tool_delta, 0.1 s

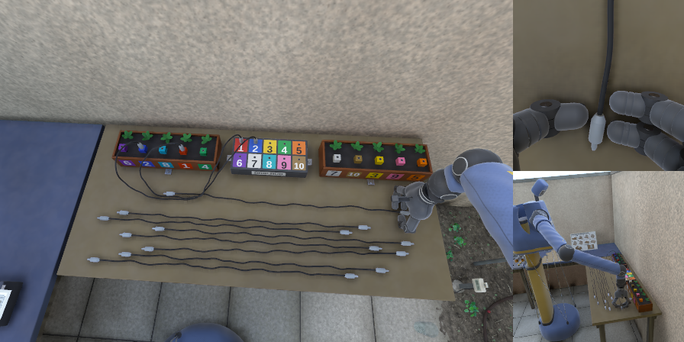R 474 925 252, 1 100 -1, 7 1 100, 18, tips 0 -21 159, 15 19 160, -15 19 160. Base. Camera 927, -1 91 41, 100 1 0

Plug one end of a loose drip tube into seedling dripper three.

R500500500500500500493t500504500i500496500m500495500 B500500500
